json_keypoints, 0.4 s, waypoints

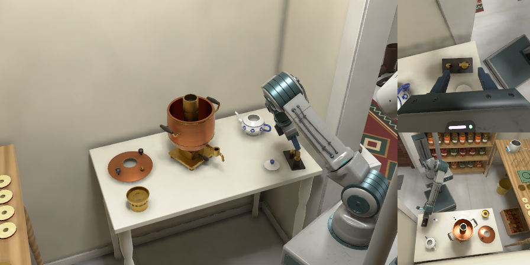R 496 -249 131, -21 -37 -91, -87 49 0, 62. Base. Camera -346 1021 1356, 58 -52 -62, -67 -74 0
{"arm": {"points": [521.8, -205.6, 239.8, 532.1, -269.8, 130.8, 460.7, -229.1, 131.2]}, "base": [0.0, 0.0, 0.000]}

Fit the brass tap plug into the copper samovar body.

{"arm": {"points": [522.9, -208.6, 231.8, 529.9, -273.2, 122.9, 460.6, -228.9, 123.2]}}
